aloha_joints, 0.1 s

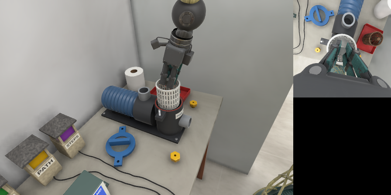R joints 140 10 -20 131 12 6 13, 554 -450 254, 19 -20 -96, -71 -70 0, 16. Torso joints 819. Base. Camera 737 41 596, -15 -77 -62, -96 27 -11
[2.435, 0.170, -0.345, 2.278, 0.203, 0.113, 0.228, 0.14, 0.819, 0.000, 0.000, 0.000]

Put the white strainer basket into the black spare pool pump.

[2.385, 0.191, -0.328, 2.266, 0.204, 0.155, 0.230, 0.09, 0.819, 0.000, 0.000, 0.000]
